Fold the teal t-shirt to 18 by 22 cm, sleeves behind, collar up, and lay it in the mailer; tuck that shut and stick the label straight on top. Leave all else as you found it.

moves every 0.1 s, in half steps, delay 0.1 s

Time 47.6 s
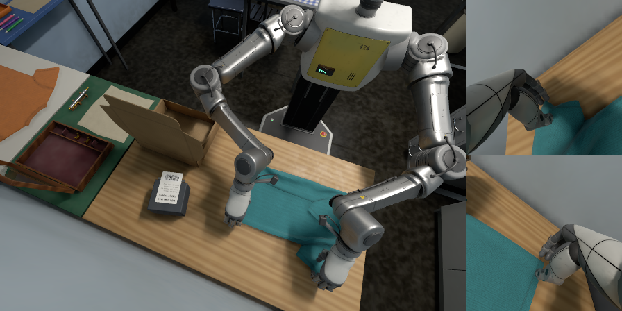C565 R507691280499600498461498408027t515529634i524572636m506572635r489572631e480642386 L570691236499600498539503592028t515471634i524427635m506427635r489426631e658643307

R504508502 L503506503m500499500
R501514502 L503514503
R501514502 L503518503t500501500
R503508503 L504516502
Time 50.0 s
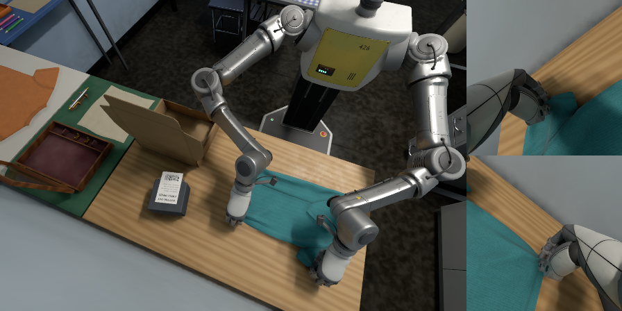C565 R508697281499600498462498408000t519549629i524562633m507562632r489565631e480646387 L571697238499600498538502592000t519451629i524436633m507439631r489434631e659647308

R502502506t503527485m499493498r500497500 L503504507t502476487r500503500
R504502505t503527484i496478491m499492498r500497500 L503506507t502474486i497521492m499506499r500504500
R504502505t502524487i495480492r500497500 Lt502478489i496519493r500504500
R504504505t502525486i495479492r500497500 L504508505t502478488i495520492r500504500
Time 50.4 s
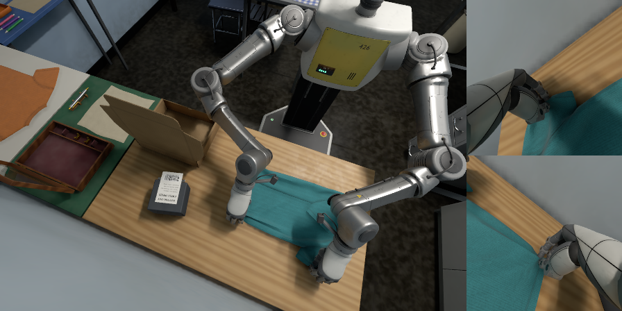C565 R509697281499600498462497408000t519550629i526563634m506559632r489562631e480646387 L571697239499600497538503592000t519449629i526436634m506440632r489438631e660648308

R502506506t502524488 L505508506t502479489i496520492m500506498
Rt503528484i495477490m500492497r500498500 L505510506t502475486i496523491m500508498r500502500
Rt503528484i495476490r500498500 L505510506t502474485i497524490m500508497
Rt504530481i496474488m500491496 Lt503471482i495526488m500509496r500502500
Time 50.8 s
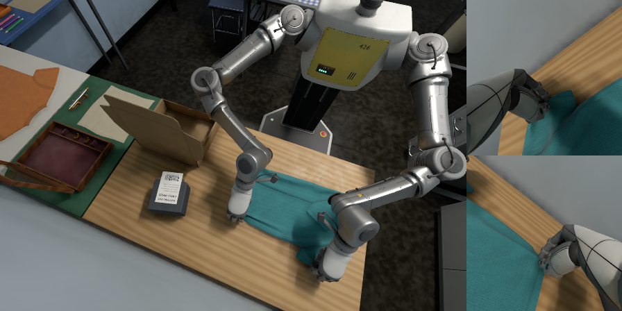C565 R509697282499600497462497408000t519550630i524563635m506558633r489558631e480646388 L572697239498600497539503592000t519449630i525437635m506441633r489442631e661648308

Rt504531481i497473488m500491496r500498500 Lt503470482i496527488m500510496
R504506502t504532481 L506508501t503470481i500528487
Rt504532481 Lt503470481
Rt504532480i495473487m500490495r500499500 Lt504470481i497529487r500501500
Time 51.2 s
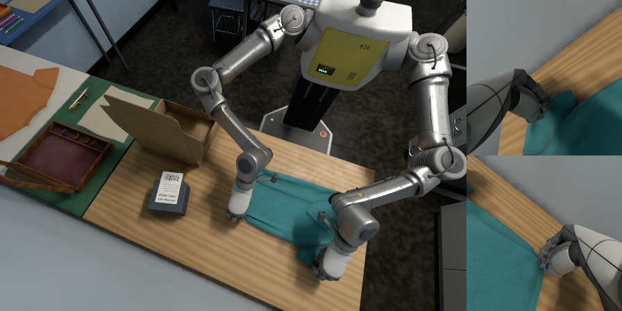C565 R509697282499600497462497408000t519551630i525562635m506558633r489557631e480646388 L572697240498600497539503592000t519448630i523436636m506442633r489443631e661648308

Rt504532480m500489495r500499500 Lt504470481
Rt504532480i495472487 Lt504470481m500510495
Rt504533480r500499500 Lt504469481r500501500
Rt504533479r500499500 Lt504469481
Rt504534479i494472486m500489495r500499500 Lt504469481
